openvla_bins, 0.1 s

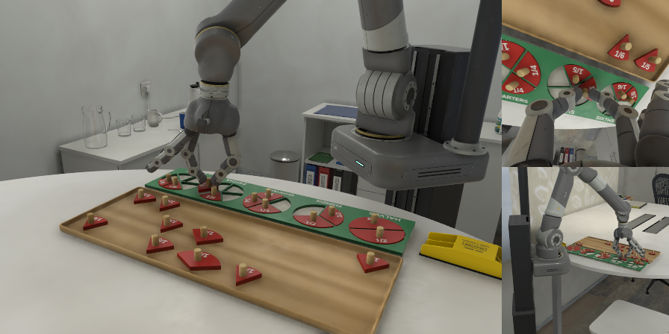R -91 17 920, -9 92 37, -98 -16 15, 9, tips 0 -18 176, 30 121 160, 0 15 178, -30 118 163. Base. Camera 393, 1 -94 -35

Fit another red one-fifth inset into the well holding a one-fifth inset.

128 129 128 128 128 128 11 128 128 128 128 128 128 128 128 128 128 128 128 128 128 128
